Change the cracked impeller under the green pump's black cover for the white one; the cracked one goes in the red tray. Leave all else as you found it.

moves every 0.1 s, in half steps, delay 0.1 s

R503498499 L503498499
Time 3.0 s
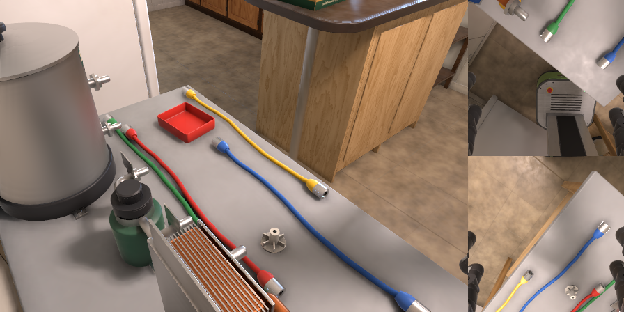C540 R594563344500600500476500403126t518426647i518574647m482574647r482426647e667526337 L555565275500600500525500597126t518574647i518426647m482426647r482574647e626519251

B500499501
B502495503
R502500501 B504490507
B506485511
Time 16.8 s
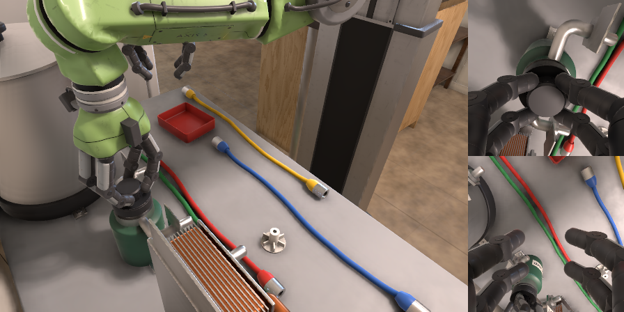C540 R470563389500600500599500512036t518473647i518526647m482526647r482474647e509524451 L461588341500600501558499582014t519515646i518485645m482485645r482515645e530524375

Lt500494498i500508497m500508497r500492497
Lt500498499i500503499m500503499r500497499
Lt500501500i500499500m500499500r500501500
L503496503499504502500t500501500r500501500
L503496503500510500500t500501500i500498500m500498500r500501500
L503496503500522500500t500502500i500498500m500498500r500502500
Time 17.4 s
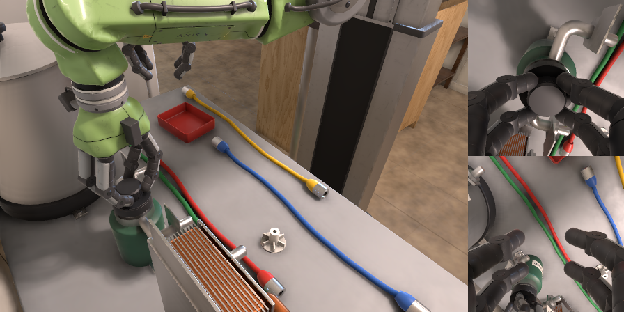C540 R470563389500600500599500512036t518473647i518526647m482526647r482474647e509524451 L461587340500600501557500582017t519517646i518484646m482484646r482517646e531524375

L502496501500554500500t499506500i500494500m500494500r500506500
L504498501500586500500t499507500i500493500m500493500r500507500
L504498501500602500500t500505500
L503500503500604500500i500497501m500497501r500502501
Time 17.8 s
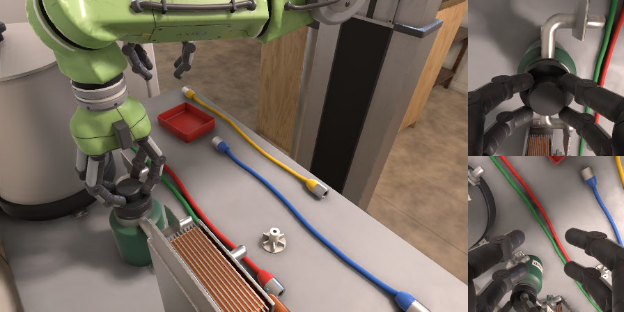C540 R469563389500600500599500512036t518473647i518526647m482526647r482474647e509524451 L460587340500600500578500562025t519521646i518480646m482480646r482521646e530523375

L504498501500604500500
L504498501500604500500
L504498501500606500500
L502498501500606500500
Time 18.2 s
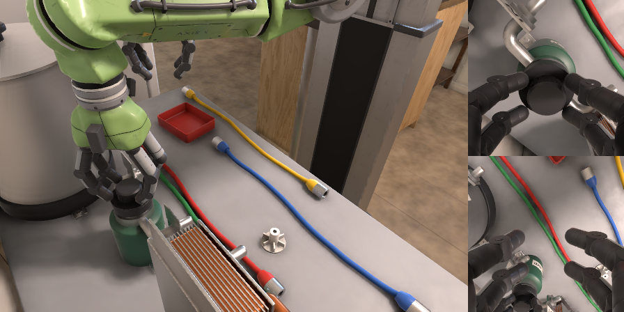C540 R469563389500600500599500512036t518473647i518526647m482526647r482474647e509524451 L461587341500600500598500480033t519525646i518476647m482475647r482525647e530523375

L504498501500604500500
L502498501499604502500
L503500503500604500500
L504498501500606500500
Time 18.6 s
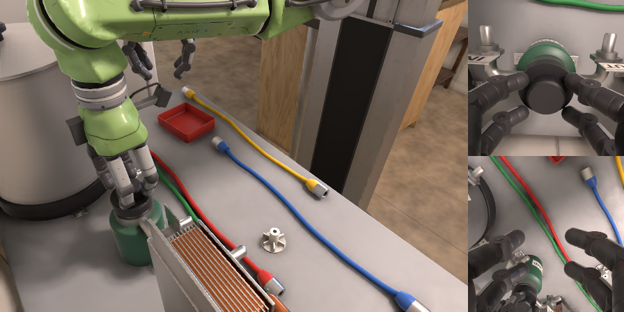C540 R469563389500600500599500512036t518473647i518526647m482526647r482474647e509524451 L461587341500600500556500417033t519525646i518476647m482475647r482524647e530522375

L502496501500604500500
L502498501500604500500
L502498501500604500500
L504498501500606500500
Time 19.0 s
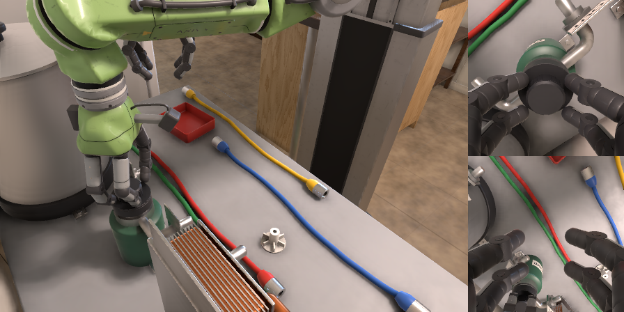C540 R470563389500600500599500512036t518473647i518526647m482526647r482474647e509524451 L461587341500600500492500400033t519525646i518476647m482475647r482524647e530521375

L504498501500606500500
L503498503499604502500
L503498503499604502500
L504498501500604500500
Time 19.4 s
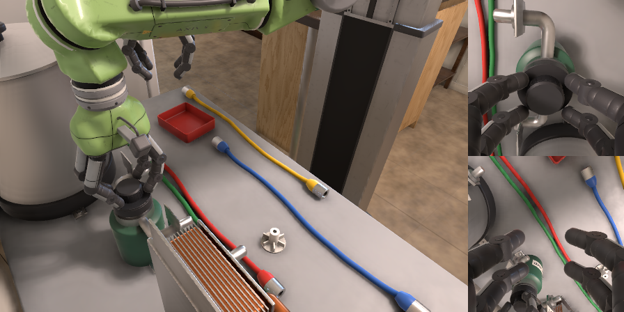C540 R469563389500600500599500512036t518473647i518526647m482526647r482474647e509524451 L461587341500600500418500443033t519525646i518476647m482475647r482524647e530520375

L502498501500604500500
L502498501500604500500
L504498501500604500500
L504498501500606500500
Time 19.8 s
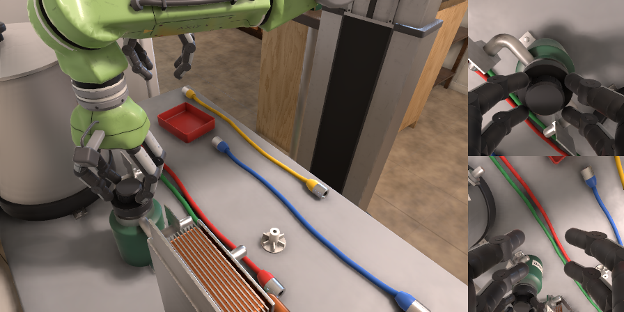C540 R469563389500600500599500512036t518473647i518526647m482526647r482474647e509524451 L460587341500600500401500516033t519525646i518476647m482475647r482524647e530518375

L504498501500606500500
L502498501502598501500
L502498501502562501500
hold
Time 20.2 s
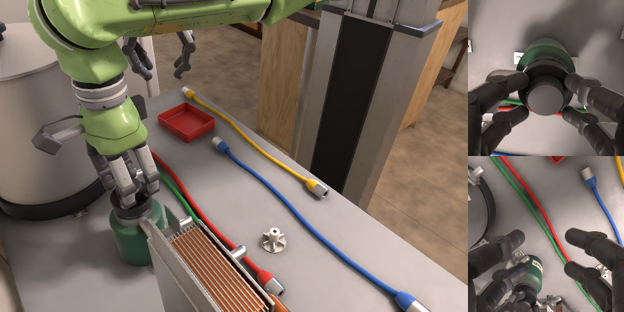C540 R470563389500600500599500512036t518473647i518526647m482526647r482474647e509524451 L461587341500600500440500580033t519525646i518476647m482475647r482524647e530515375

hold
hold
Lt500498500i500503500m500503500r500496500
Lt500496500i500505500m500505500r500494500
Lt500496500i500505500m500505500
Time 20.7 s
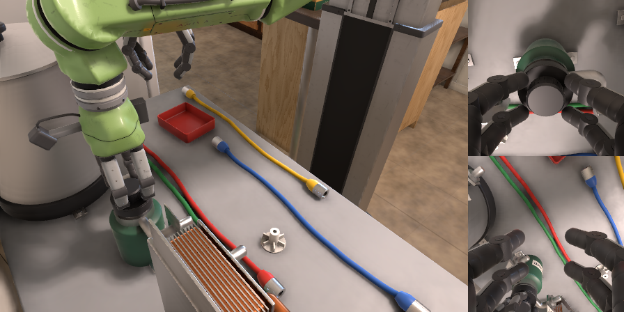C540 R469563389500600500599500512036t518473647i518526647m482526647r482474647e509524451 L461587341500600501448499586032t519524646i518476647m482476647r482524647e530515374

L504500501499498502500t500496501i500505500m500505500r500495500
L504500501499490502500t500496501i500504500m500505500
L504498501498478499500t500497499i500505498m500505498r500494498
L502498501500446500500t500490495i500517493m500517493r500482492
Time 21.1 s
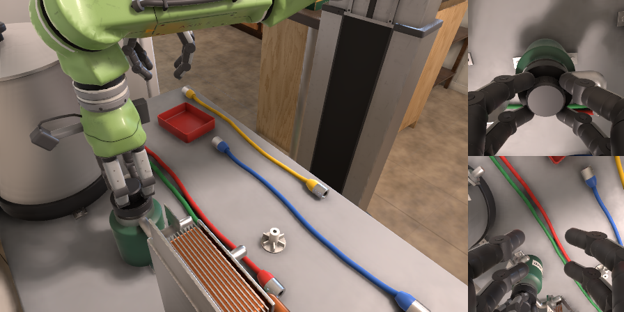C540 R469563389500600500599500512036t518473647i518526647m482526647r482474647e509524451 L461587341499600500447499585022t519520647i518481647m482481647r482518647e530516375

L501498503500414500500t499498500i500501500m500502500r500498500
L502496501500398500500t499499500i500501500m500502500r500498500
L502496501500394500500t499493498i500511496m500511496r500488496
L504498501500394500500t500486494i500521490m500522490r500478490
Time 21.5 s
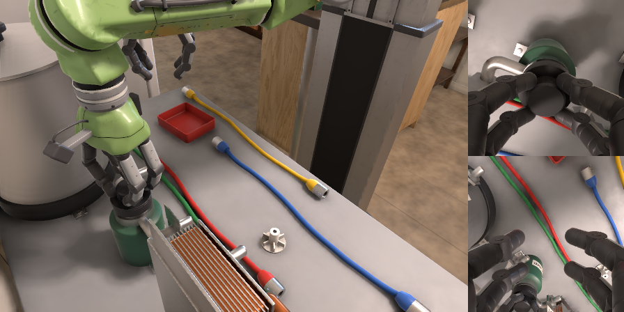C540 R470563389500600500599500512036t518473647i518526647m482526647r482474647e509524451 L461587341500600500410500543018t519517647i518483646m482482647r482517647e530517375

L504498501500396500500i500520491m500521491r500480491
L502496501498396499500t500490496i500516494m500516494r500483493
L502496501498394499500t499492497i500513495m500513495r500486494
L502496501500394500500t499493498i500512496m500512496r500487495
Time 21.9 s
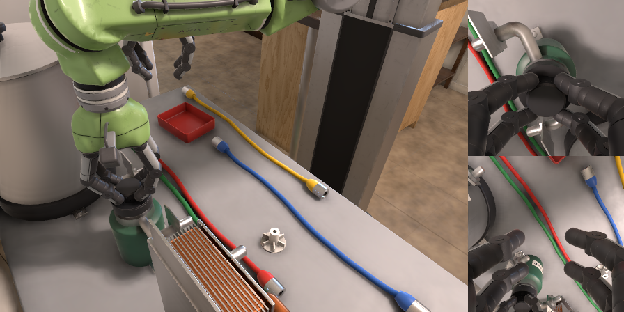C540 R469563389500600500599500512036t518473647i518526647m482526647r482474647e509524451 L461587341500600500405500467014t519515645i518485645m482485646r482515646e530520375

L502496501500394500500t499494498i500511496m500511496r500488496
L502496501500396500500m500510496r500489496
L504496501500396500500t500495498i500509497m500509497r500491497
L502496501500394500500t500497498i500507497m500508497r500492497
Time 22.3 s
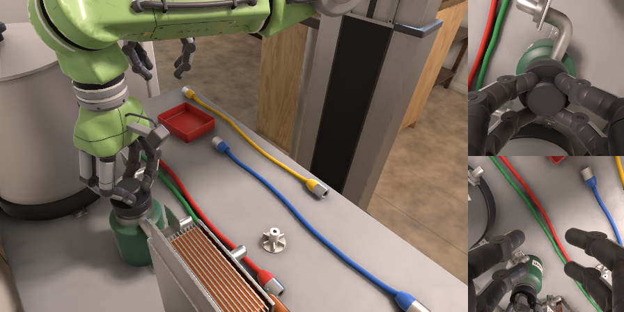C540 R470563389500600500599500512036t518473647i518526647m482526647r482474647e509524451 L461587341500600500448500415015t519515646i518485646m482484646r482515646e530521375

L502496501500394500500t500497499i500506498m500507498r500493498
L504496501500394500500m500506498r500494498
L502496501500394500500t499495498i500510496m500510496r500490496
L502498501500396500500t499494498i500511496m500511496r500489496
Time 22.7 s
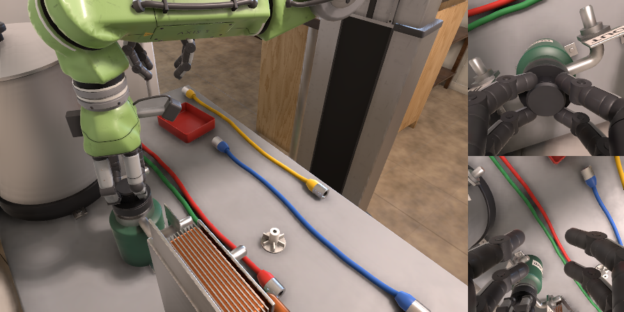C540 R469563389500600500599500512036t518473647i518526647m482526647r482474647e509524451 L461587341500600500532500405016t519516646i518484646m482484646r482516647e531522375

L502496501500396500500t499495498i500510497m500510497r500490496
L502496501500394500500m500509497
L502496501500394500500
L504496501500396500500i500508497m500508497
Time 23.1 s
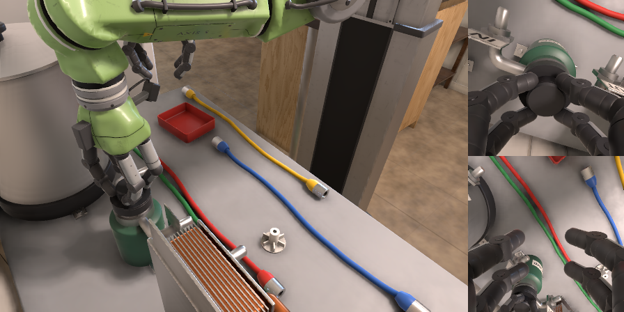C540 R470563389500600500599500512036t518473647i518526647m482526647r482474647e509524451 L461587341500600500589500455015t519516646i518485646m482484646r482516646e530523375

L504496501500396500500r500491497
L504496501500394500500t499496498
L504496501500394500500m500507497
L504496501500394500500
